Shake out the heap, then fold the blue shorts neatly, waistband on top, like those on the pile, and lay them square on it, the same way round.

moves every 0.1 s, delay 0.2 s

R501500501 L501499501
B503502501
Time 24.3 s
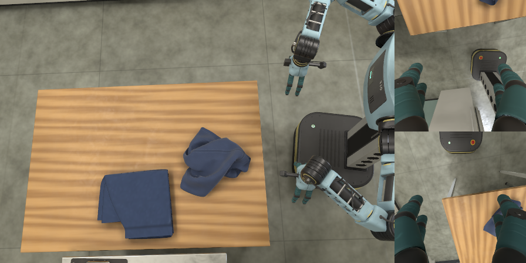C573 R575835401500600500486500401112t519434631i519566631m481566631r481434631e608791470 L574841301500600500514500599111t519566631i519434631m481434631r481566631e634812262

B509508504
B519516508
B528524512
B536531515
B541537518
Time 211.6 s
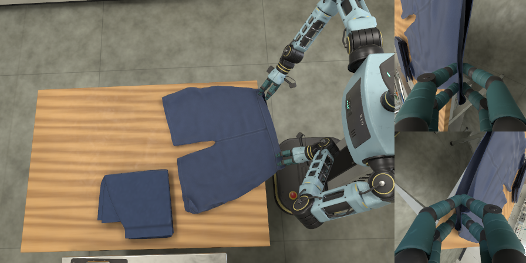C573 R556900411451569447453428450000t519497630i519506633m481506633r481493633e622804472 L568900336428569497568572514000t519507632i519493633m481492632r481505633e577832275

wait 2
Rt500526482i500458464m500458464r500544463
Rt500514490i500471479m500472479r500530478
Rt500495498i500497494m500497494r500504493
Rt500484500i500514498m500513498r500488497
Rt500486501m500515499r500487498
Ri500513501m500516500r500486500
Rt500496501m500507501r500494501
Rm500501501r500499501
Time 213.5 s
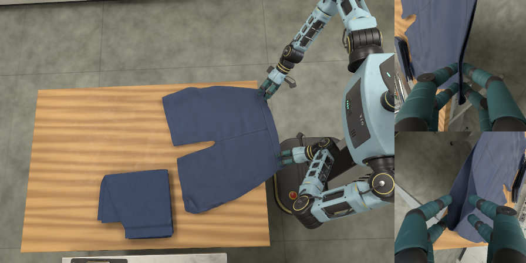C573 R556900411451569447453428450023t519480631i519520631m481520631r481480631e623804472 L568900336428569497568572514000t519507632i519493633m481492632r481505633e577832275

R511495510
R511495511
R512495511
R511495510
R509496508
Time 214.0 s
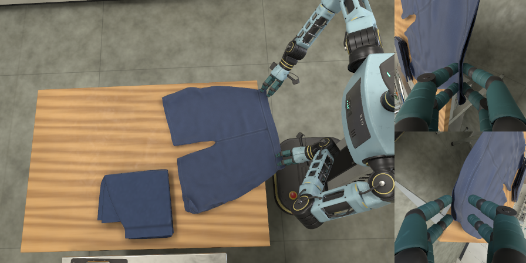C573 R560898415451569447452428450023t519480631i519520631m481520631r481480631e626801473 L568900336428569497568572514000t519507632i519493633m481492632r481505633e577832275

R507497506
hold
hold
hold
hold
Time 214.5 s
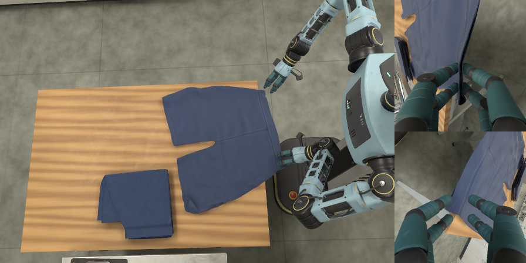C573 R563897419451569447453428450023t519480631i519520631m481520631r481480631e629798474 L568900336428569497568572514000t519507632i519493633m481492632r481505633e577832275

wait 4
Re506503499
Re510506498
hold
Re511506498
Re511508497
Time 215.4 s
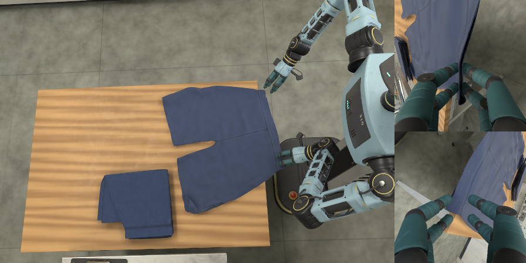C573 R563897419451569447453428450023t519480631i519520631m481520631r481480631e630799473 L568900336428569497568572514000t519507632i519493633m481492632r481505633e577832275

R501499499e514507497
Re515509496
Re516510495
Re519513493
Re522517490
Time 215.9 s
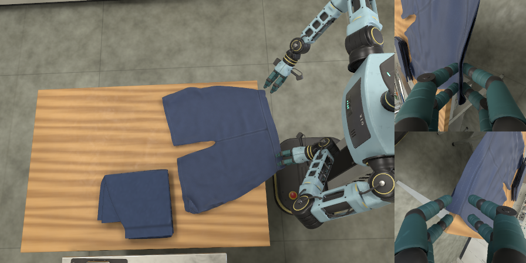C573 R564897419451569447453428450023t519480631i519520631m481520631r481480631e635802472 L568900336428569497568572514000t519507632i519493633m481492632r481505633e577832275

Re529521486
Re535528479
Re539534471
Re540539463
Re537542455
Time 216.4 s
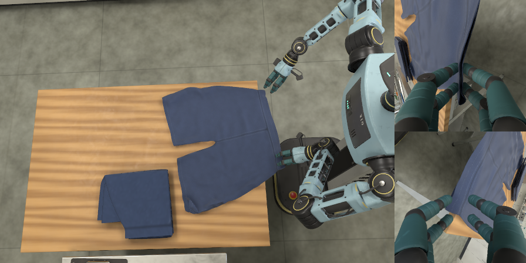C573 R564897419451569447453428450023t519480631i519520631m481520631r481480631e646809467 L568900336428569497568572514000t519507632i519493633m481492632r481505633e577832275

Re532544448
R501498500t500494500i500506500m500506500r500494500e525541446
R502492505501501499500t500482500i500518500m500518500r500483500e517525462
R504484511503502497500r500483500e511505485
R505473521506503494500e508488505
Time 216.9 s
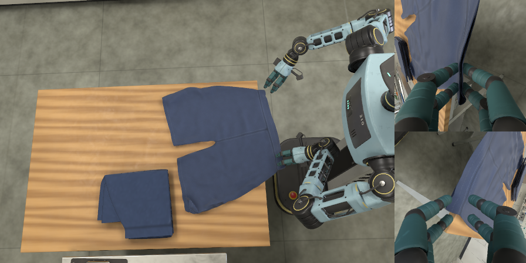C573 R564897419451569447453428450026t519479631i519521631m481521631r481479631e660826448 L569900336428569497568572514000t519507632i519493633m481492632r481505633e577832275

R505464529507504492500
R500459535509504490500
R493459536509505489500e488475531
R482462536510505489500e475478535
R472466534509505489500
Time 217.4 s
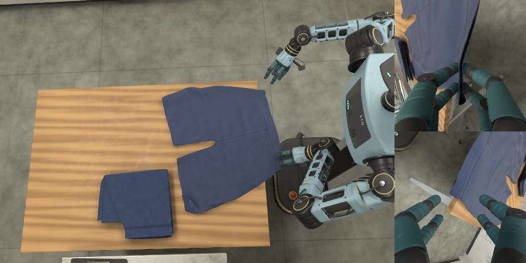C573 R566886429456577454444436447059t519462631i519537631m481538631r481462631e664824447 L569900336428569497568572514000t519507632i519493633m481492632r481505633e577832275

R464469533509504490500
R460471531509504491500
R458472529509504491500
R457472526509505491500
R456471524509505490500
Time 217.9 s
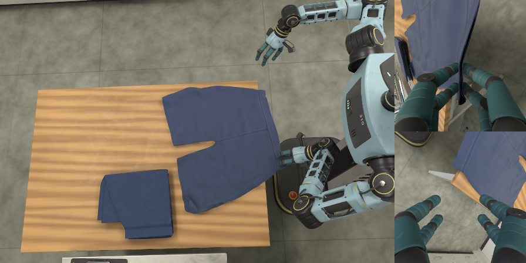C573 R557873443466588466432452444059t519462631i519537631m481538631r481462631e649816462 L568900336428569497568572514000t519507632i519493633m481492632r481505633e577832275

R456470522509505490500e435446523
R456468521510505490500e430419518
R457467522510505490500
R457465522511506490500
R454465519511506490500
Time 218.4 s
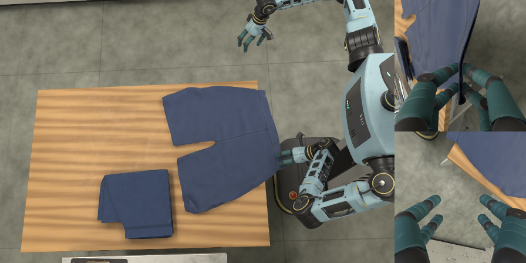C573 R538862455478595479423470444059t519462631i519537631m481538631r481462631e623797474 L568900336428569497568572514000t519507632i519493633m481492632r481505633e577832275

R451466514510505491500
R452469509509504491500
R460475505507503493500
R471482502505502495500
R485490500
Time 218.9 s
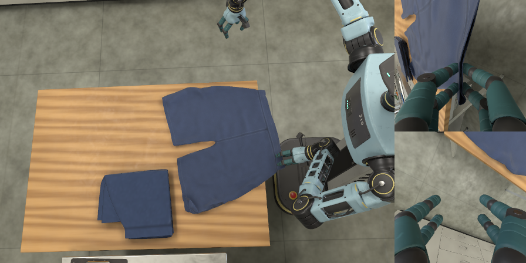C573 R520848465494600494415491448059t519462631i519537631m481538631r481462631e593766464 L568900336428569497568572514000t519507632i519493633m481492632r481505633e577832275

R495495499502500499500
R500498500
hold
R501499499
hold
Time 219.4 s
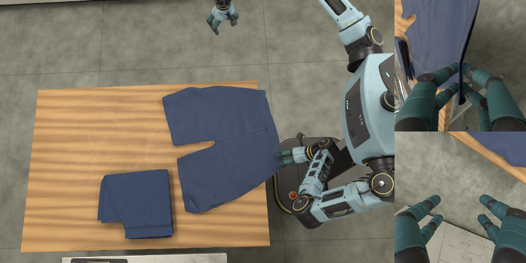C573 R510843466500600500413500450059t519462631i519537631m481538631r481462631e583764457 L569900336428569497568572514000t519507632i519492633m481492632r481505633e577832275

hold
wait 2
R502498498
hold
hold
R502499499
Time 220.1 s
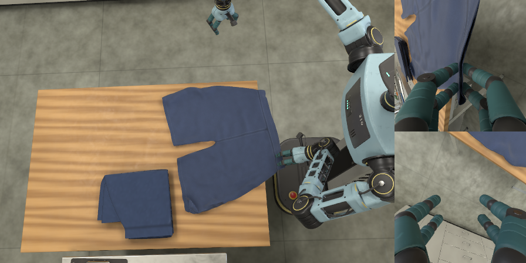C573 R510842466500600500414500450059t519462631i519537631m481538631r481462631e583764457 L568900336428569497568572514000t519507632i519492633m481492632r481505633e577832275

hold
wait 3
B500500502
L500500500500501500500 B500500503
B500499503
L500500501 B499499504
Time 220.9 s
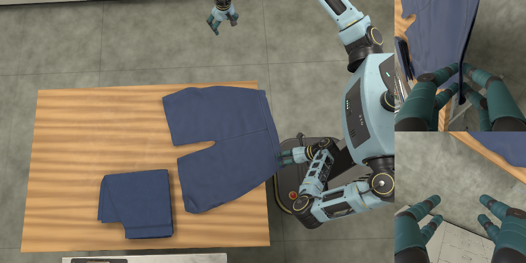C573 R509842466500600500414500450059t519462631i519537631m481538631r481462631e583764457 L569900335428569497568572514000t519507632i519492633m481492632r481505633e577832275

L500499501500501500500 B499499505
L500499502 B499499505
L499499501500502500500 B500499506
L499500502500502500500 B500499507
L499500502500502500500 B499498508
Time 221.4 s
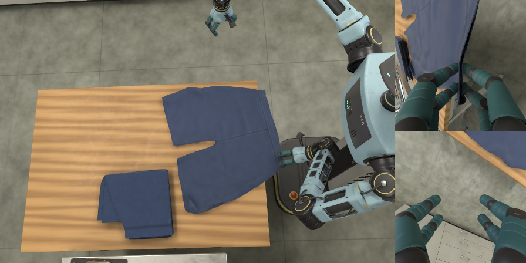C573 R508842464500600500414500448059t519462631i519537631m481538631r481462631e581764457 L569900336428569497568572514000t519507632i519492633m481492632r481505633e578832274

L499500503500502500500 B499498509
L499499503500503500500 B499498510
L499499503 B499498510
L498500503501503500500 B499498510
L498500504501503500500 B499498511
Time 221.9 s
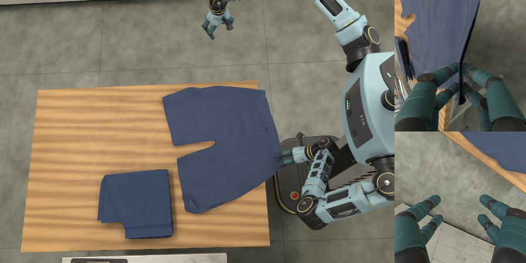C573 R505842461500600500416500446059t519462631i519537631m481538631r481462631e578764456 L568900336428569496568572514000t519507632i519492633m481492632r481505633e580831274

L498500504500503500500 B499498512
L498499504500504500500 B499498513
L498499504500504500500 B499498514
L498499505500504500500 B498497515
L498500505500504500500 B498497515
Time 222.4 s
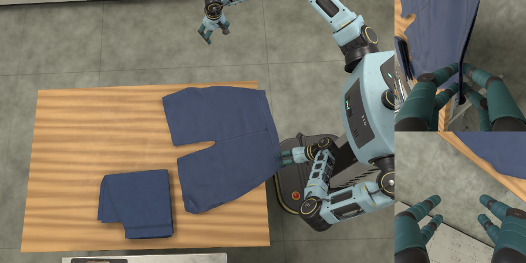C573 R500842456500600500419500442059t519462631i519537631m481538631r481462631e574764454 L568900335428569497568572514000t519507632i519492633m481492632r481505633e583830273

L498500506500504501500 B499497516
L498500506500504501500 B499497516
L497500505500504500500 B498497517
L497500506500504500500e494495503 B498497517
L497499506501505500500 B498497518
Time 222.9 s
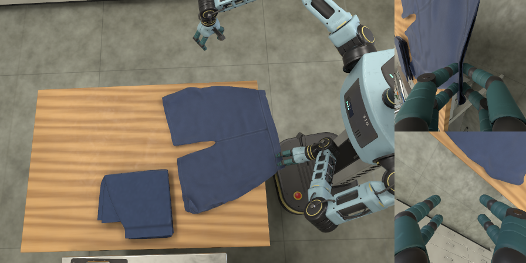C573 R495842449500600500422500437059t519462631i519537631m481538631r481462631e569764451 L568900336427569497568572514000t519507632i519492633m481492632r481505633e587830272

L497499507501505500500 B499496519
L496499507500505500500 B499496519
L496499507500505500500 B498496520
L496500507500505500500 B498497520
L497500507500505500500 B498496521
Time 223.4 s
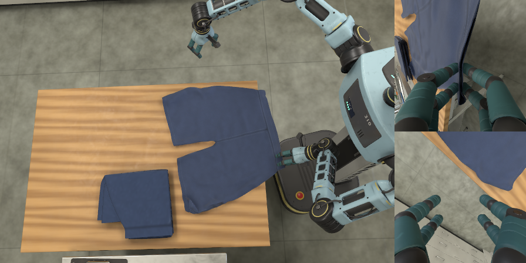C573 R490842441500600500426500432059t519462631i519537631m481538631r481462631e563764448 L568900335428569497568572514000t519507632i519492633m481492632r481505633e592828271

L497499507500505500500 B498496521
L496499508500506500500 B498496522
L496499509500506500500 B498496522
L496500508501506500500 B498496522
L496500509501506500500 B498496523
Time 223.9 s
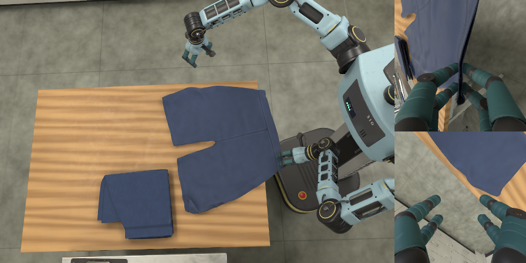C573 R483842430500600500432500426059t519462631i519537631m481538631r481462631e556764443 L569900335428569496568572514000t519507632i519493633m481491632r481505633e598827270

L496499508500506500500 B498496523
L496499509500506500500e493495504 B498495524
L496499509500506500500 B498495524
L496500509500506500500 B497496524
L495500509500506500500 B497496524
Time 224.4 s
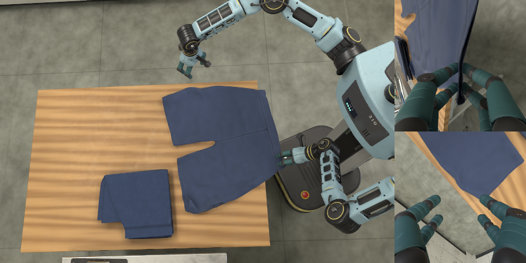C573 R478842418500600500439500421059t519462631i519537631m481538631r481462631e549764438 L568900335428569497568572514000t519507632i519493633m481491632r481505633e604826270

L496499509500507500500 B498495525
L496499509501507500500 B498495525
L495500509501507500500 B498495525
L495500509500506500500 B498495525
L496499510500506500500 B498495526
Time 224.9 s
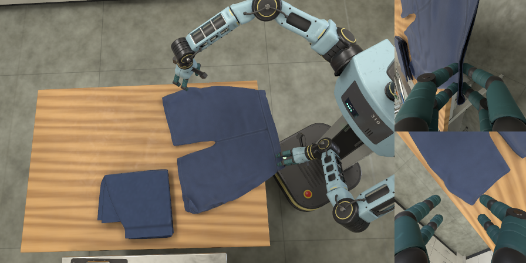C573 R473842405500600500447500415059t519462631i519537631m481538631r481462631e543764432 L568900335428569497568572514000t519507632i519493633m481491632r481505633e610825271

L496499510500506500500e493495504 B497496526
L496499510500507500500 B497496526
L496499510500507500500 B498495526
L496499510500507500500 B498495526
L494500510500507500500 B498495526
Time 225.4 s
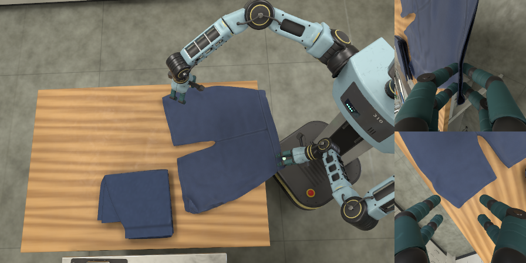C573 R470842391500600500455500411059t519462631i519537631m481538631r481462631e536764424 L569900335428569496568572514000t519507632i519492633m481491632r481505633e617823272

L495500510500507501500 B497495525
L495499510500507501500 B497495525
L496499510501507500500 B498495526
L496499510501506500500 B498495526
L495500509501506500500e493495504 B498496526
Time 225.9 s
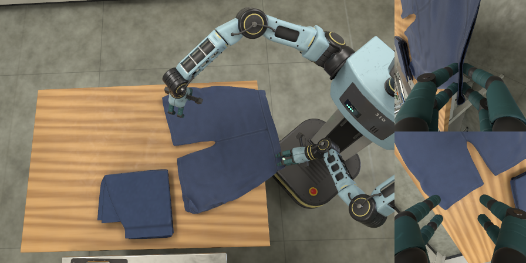C573 R467842377500600500464500407059t519462631i519537631m481538631r481462631e530764417 L568900336427569497568572514000t519507632i519492633m481491632r481505633e623823274

L495499510500506500500 B498496526
L496499510500507500500 B498495525
L496499510500507500500 B497495525
L496499511500507500500 B497495525
L496499510500507500500 B498495525
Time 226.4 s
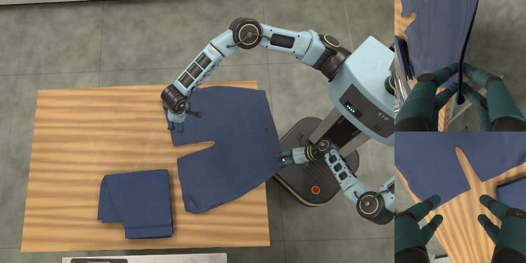C573 R466842363500600500473500404059t519462631i519537631m481538631r481462631e525764408 L568900335428569497568572515000t519507631i519492633m481491632r481505633e629821276

L496500509500506500500 B498496525
L495500508500506500500 B498496524
L496499509500506500500 B498496524
L496499510500506500500 B498495524
L496499510500506500500 B497495523
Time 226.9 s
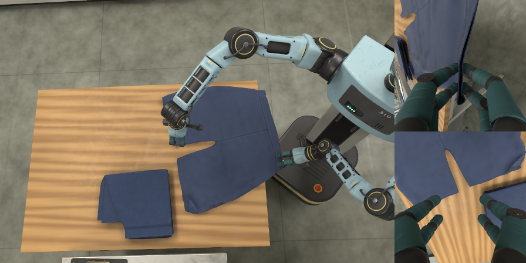C573 R467842349500600500482500402059t519462631i519537631m481538631r481462631e521764399 L568901335428569497568572514000t519507631i519492633m481491632r481505633e635820279

L496500510500506500500 B497496523
L496499510500506500500e493496503 B498496523
L497499509500506501500e493496503 B498496522
L496499508500506501500 B498496522
L496500508500506500500 B498496522
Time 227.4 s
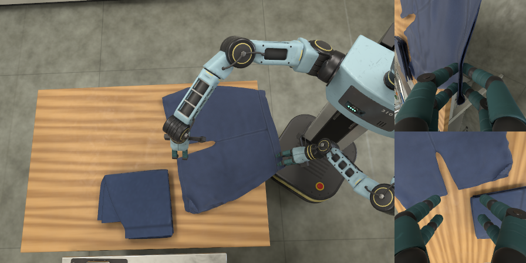C573 R469842336500600500491500400059t519462631i519537631m481538631r481462631e518764391 L569900335428569497568572514000t519507631i519492633m481491632r481505633e640819282

L497499508500505500500 B498496521
L497499509500505500500 B498496520
L497499508500505500500 B498496520
L497500508500505500500 B498496519
L497500508501505500500 B499497519
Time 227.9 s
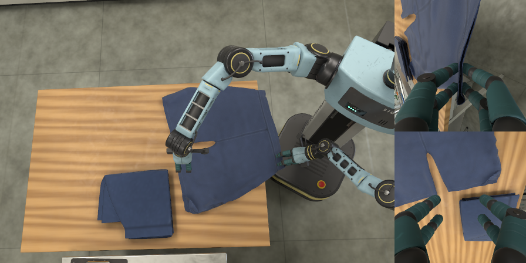C573 R471842325500600500498500400059t519462631i519537631m481538631r481462631e516764383 L569900335428569497568572514000t519507631i519492633m481491632r481505633e644818286

L497499508500505500500 B499497518
L497499507500505500500 B498497518
L497499507500505500500 B498497517
L497499508500504500500 B499497517
L497499507500504500500 B499497516
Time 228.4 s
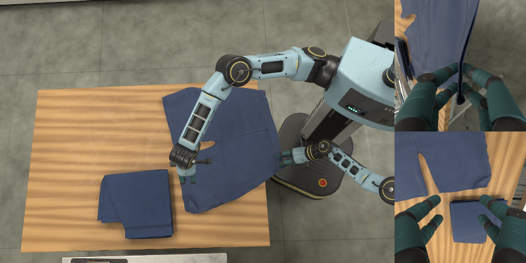C573 R474843314500600500505500400059t519462631i519537631m481538631r481462631e515764376 L569901335428569497568572514000t519507631i519492633m481491632r481506633e647818289

L498500506500504501500 B498497515
L498500506500504501500 B498497514
L499499507500504500500 B499497514
L498499506500504500500 B499497514
L498499505e494496502 B499498513
